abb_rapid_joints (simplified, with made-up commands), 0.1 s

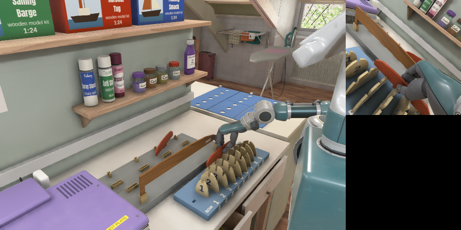R joints 97 118 -107 131 76 -38 14, 362 -376 120, 14 12 -98, 99 7 15, 0, tips 20 42 123, 21 60 127, 3 54 125, -13 49 121, -28 59 109. Torso joints 737. Base. Camera 146 503 686, 41 -81 -42, -89 -45 0
MoveAbsJ [96.7,117.6,-107.1,130.8,76.2,-38.0,14.0], v10, fine, tool0;
g_MoveTo 0.1;
Set_thumb [19.8,41.5,123.5];
Set_index [21.1,59.6,127.0];
Set_middle [3.2,53.7,125.4];
Set_ring [-12.8,48.7,120.8];
Set_little [-27.6,58.8,109.3];
Set_torso [737.4];
Set_base [0.0,0.0,0.0];

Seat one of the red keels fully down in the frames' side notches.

MoveAbsJ [96.6,117.7,-106.4,130.9,76.7,-38.6,13.9], v30, fine, tool0;
g_MoveTo 2.8;
Set_thumb [18.8,39.5,123.5];
Set_index [21.0,60.0,126.8];
Set_middle [3.2,55.7,125.4];
Set_ring [-12.8,50.7,120.8];
Set_little [-27.6,60.8,109.3];
Set_base [0.0,0.2,0.0];
